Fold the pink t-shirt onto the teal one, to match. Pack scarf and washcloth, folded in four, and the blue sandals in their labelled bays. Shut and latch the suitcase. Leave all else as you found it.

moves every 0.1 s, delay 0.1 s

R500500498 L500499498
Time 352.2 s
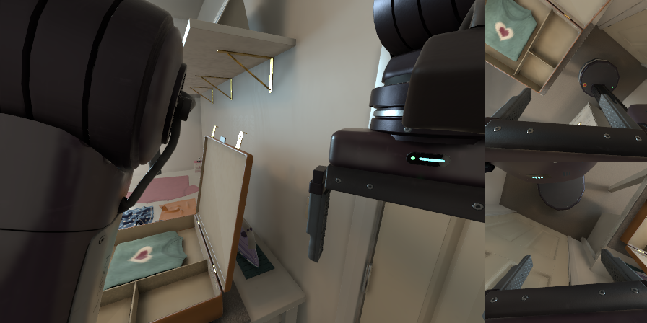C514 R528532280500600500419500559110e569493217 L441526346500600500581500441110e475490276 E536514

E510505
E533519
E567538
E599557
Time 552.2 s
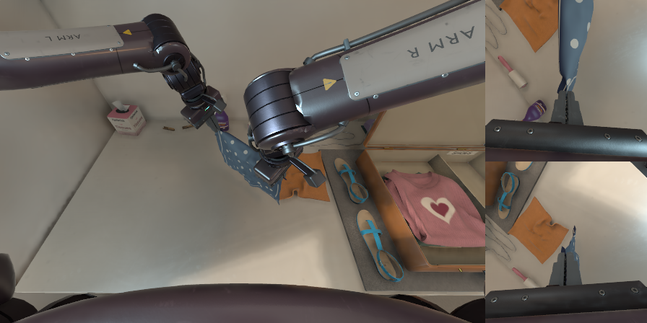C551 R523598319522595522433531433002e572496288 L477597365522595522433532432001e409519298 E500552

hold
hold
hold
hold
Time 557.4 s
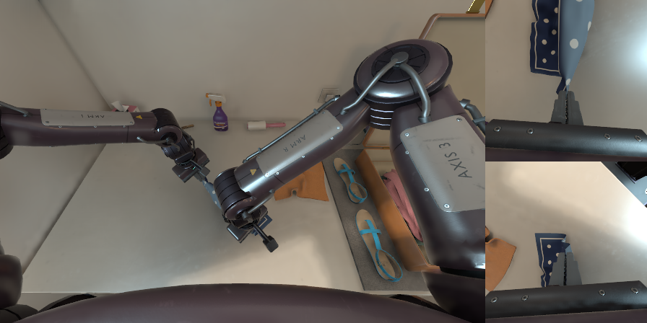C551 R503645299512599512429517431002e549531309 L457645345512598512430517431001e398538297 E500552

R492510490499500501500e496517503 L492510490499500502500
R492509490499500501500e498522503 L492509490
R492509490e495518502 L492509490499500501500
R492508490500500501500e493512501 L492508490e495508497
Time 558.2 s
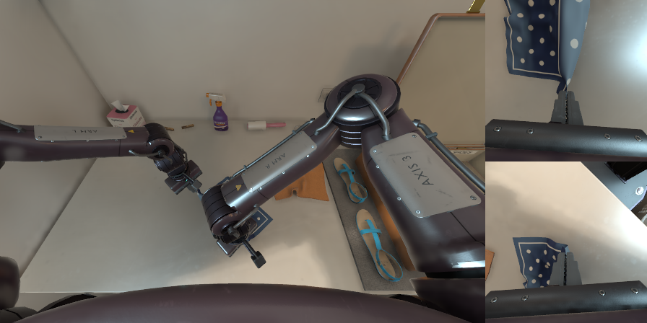C551 R496652292510599510429514431002e544541310 L451652339510599510429514431001e393542294 E500552

L500500498
hold
hold
hold
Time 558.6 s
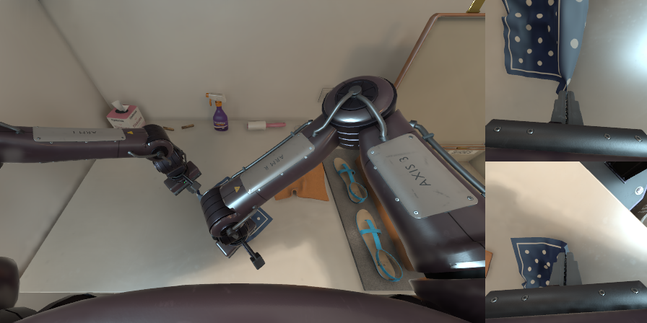C551 R496652292510599510429514431002e544541310 L450652338510599510429514431001e393542294 E500552

hold
hold
L500498499
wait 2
L501499499
hold
R502500500500500501500 L503500501
R505500503 L505501503499500501500
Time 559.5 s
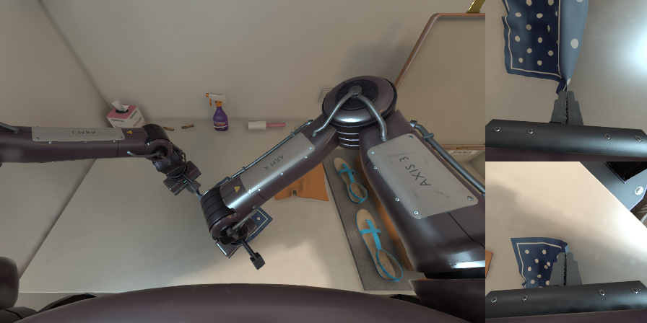C551 R496652292510599510429514431002e544541310 L450652339510599510429514431001e393542294 E500552

R508502505499499501500 L508502505
R509503507498499502500e519505502 L510503506499500502500
R509504507498500502500e521509502 L510504507499500502500
R510505507499500502500e519508501 L510505507498500501500
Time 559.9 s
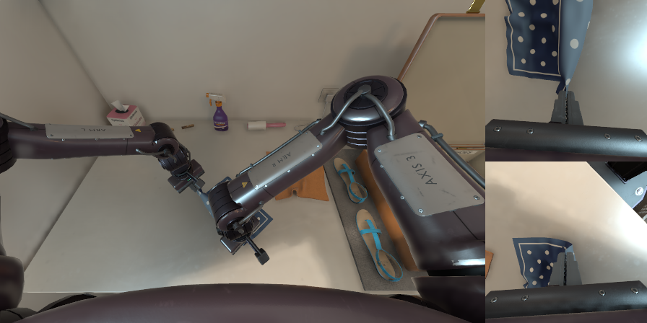C551 R499654295508599508429511430002e551543311 L454653341508599508429511430001e399544299 E500552

R510506508499500502500e518508501 L510506507499500501500
R509506507 L509506507499500502500
R509507507499500501500 L509506507
R509509507499500501500 L509508507499500501500
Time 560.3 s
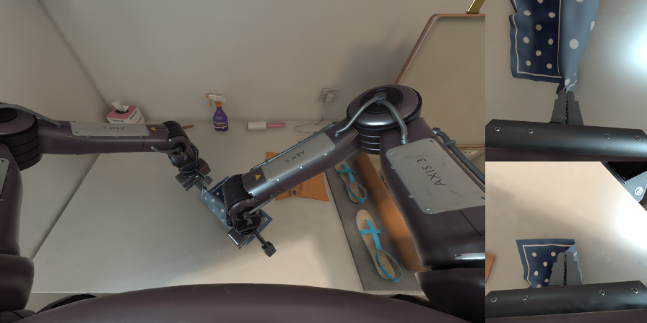C551 R503657298506600506429509430002e557546311 L457657345506600506429508430001e405546302 E500552

R508509507498500502500 L509508508499500501500
R508509507 L509509507499500502500
R509509507499500501500 L508509506499501502500
R509509507499500501500 L508508507
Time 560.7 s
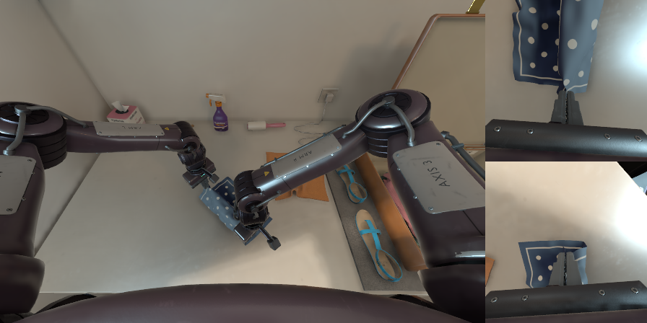C551 R506661301504600504429506430002e562548310 L461661348504600504429506430001e412549306 E500552

R508508507499500502500 L508508506499500501500
R508508507499500502500e516511497 L508508506
R508509506499500501500e516514497 L508508507499500502500
R509510506499500501500 L508509506499500502500
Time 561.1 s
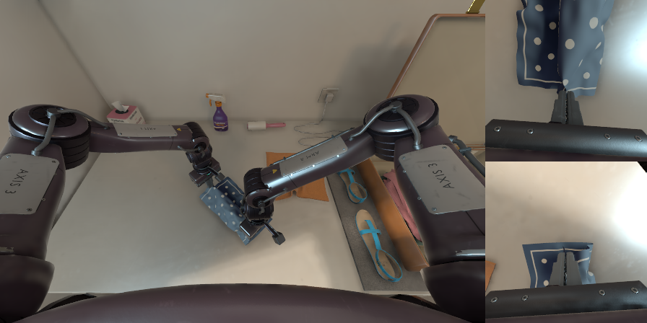C551 R510665305502600502429503430002e568551309 L464665352503600503429504430001e419552308 E500552

R508509507499500502500 L508509506499500501500
R507509506 L507509506499500501500
R507509507499500501500 L507508506499500501500
R508509506e510512496 L507509506
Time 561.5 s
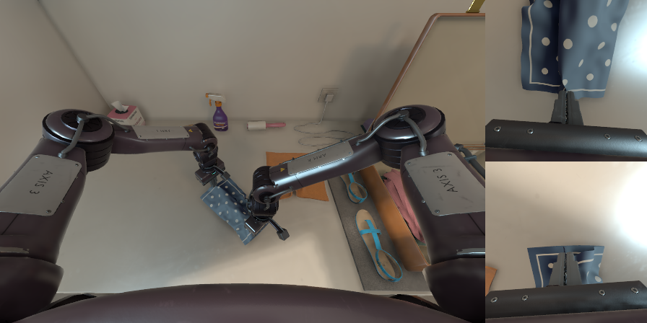C551 R513669308500600501429501430002e571554308 L467669355501600501428501430001e426556309 E500552

R508509506e512515495 L507509506500500501500
R507508506 L507507506
R506506505 L506506504
R504505503 L504505503
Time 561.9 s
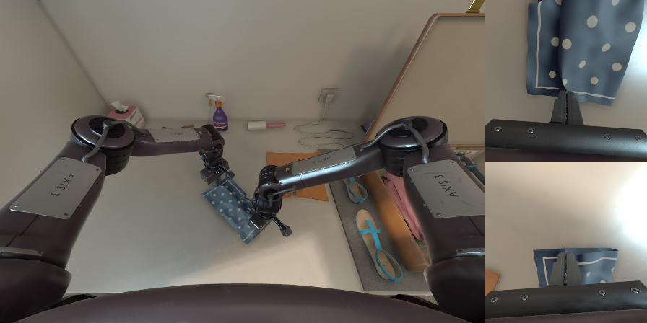C551 R516673311500600500429500429002e574558306 L470673358500600500428500430001e433560310 E500552

R502503502 L502503502
R501501500
hold
hold
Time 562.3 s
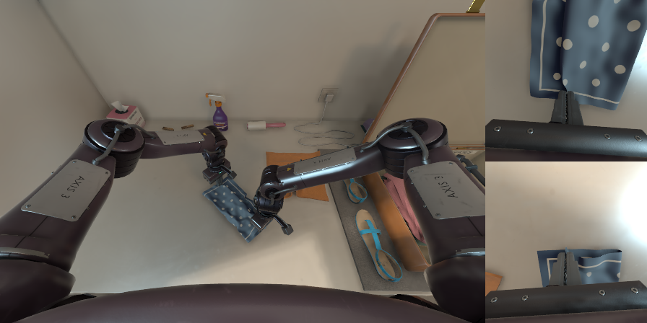C551 R517675312500600500429500429002e575558306 L472675359500600500428500430001e435561310 E500552

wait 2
R499499499
L499499498
R499499499 L498499498
R499499499
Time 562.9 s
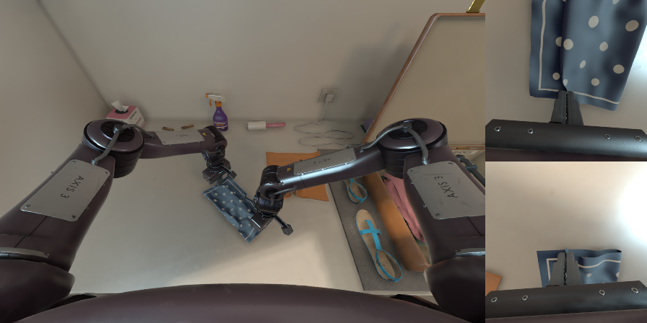C551 R517674312500600500429500429002e575558306 L471675359500600500429500430001e434561310 E500552

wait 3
R500499499500500500518 L500499499500500500519
hold
L500499498
hold
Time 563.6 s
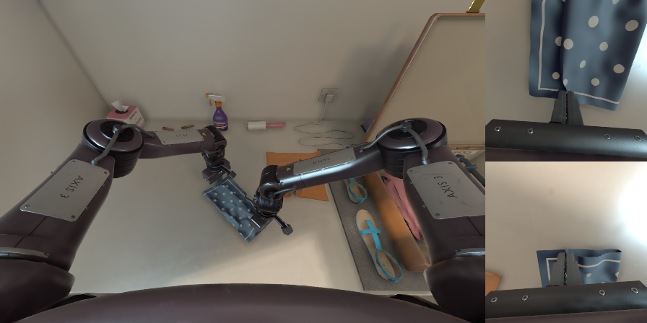C551 R517674312500600500429500429010e575558306 L471674359500600500429500430001e434561310 E500552

hold
R500500499
hold
hold
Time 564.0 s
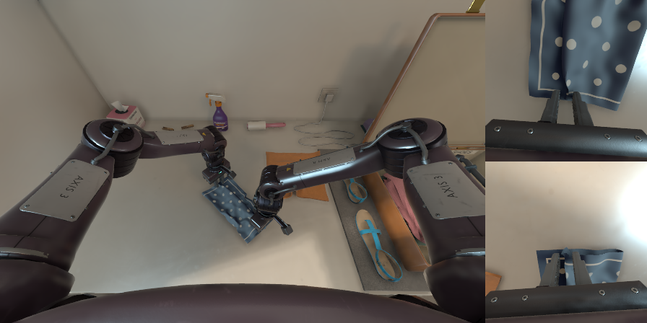C551 R517674312500600500429500429020e575558306 L471674359500600500429500430020e434561310 E500552

R500499499500500500514 L500499499500500500514
R501499500 L501499500
R502499501500500500524 L501499500500500500510
R503500502 L502499501
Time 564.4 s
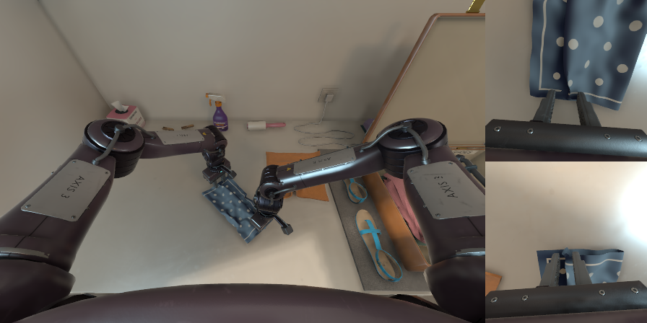C551 R517674313500600500429500429028e575558306 L472674359500600500429500430044e435561310 E500552

R503500502500500500520 L503499501500500500504
R503499501500501500500 L503499500
R505497503500501500506 L504498502500500500506
R508495506 L507495506
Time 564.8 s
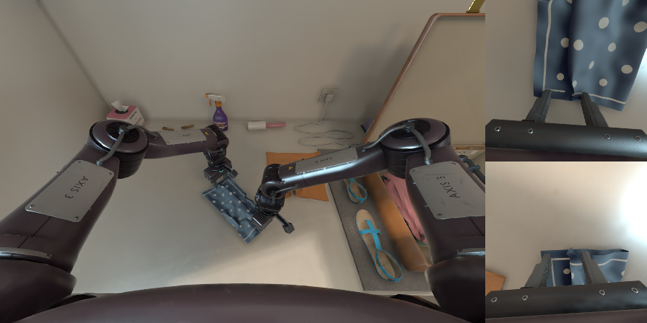C551 R519674314500600500429500430054e576558306 L473674361500600500429500430054e437562310 E500552

R509492507 L508491507
R505489504 L505487503
R501485501 L501484500
R499482499 L499483498
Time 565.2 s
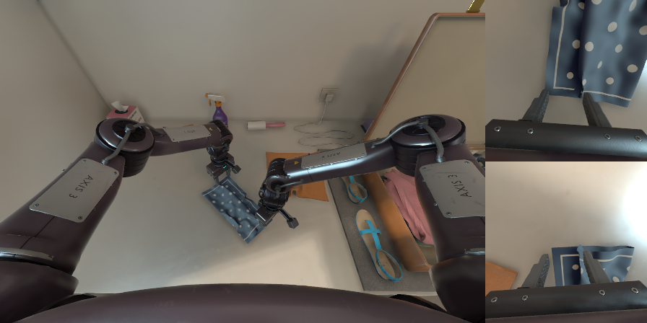C551 R521670316500600500429499430054e579555305 L475669363500600500429500430054e439559310 E500552

R499481499e501486501 L498482498
R499483498 L499482498
R499483498500500500497 L499482498499500500497
R498484497 L498483496
